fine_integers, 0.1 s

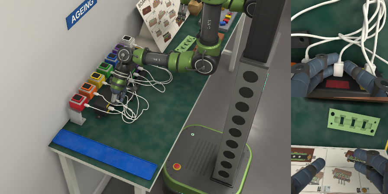R 333 -289 158, 8 1 -100, -15 99 0, 46, tips 0 -32 146, 12 31 147, -12 31 147. L 406 323 45, 9 0 -100, 1 100 0, 8, tips 0 13 145, 12 -9 146, -12 -14 147. Base. Camera -212 1330 1292, 30 -63 -72, -90 -43 0
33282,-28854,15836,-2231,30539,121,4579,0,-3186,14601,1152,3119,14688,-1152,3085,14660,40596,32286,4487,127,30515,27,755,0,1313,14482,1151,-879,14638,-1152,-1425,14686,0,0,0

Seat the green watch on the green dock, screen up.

33403,-28852,15788,-2233,30570,124,4559,0,-3173,14603,1151,3096,14687,-1152,3017,14655,41763,32277,4690,150,30369,28,0,0,-187,13796,1151,284,14114,-1152,-80,14185,8,0,-1
